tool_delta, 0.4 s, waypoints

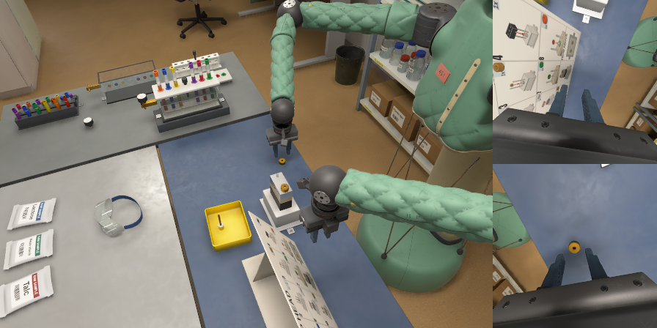R 76 1004 996, 0 100 0, -97 0 -24, 40. L 143 825 506, 0 100 0, 94 0 33, 29. Camera 1863, -5 73 68, 100 6 0

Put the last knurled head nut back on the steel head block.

R501500545500500500500 L500500500500500500500
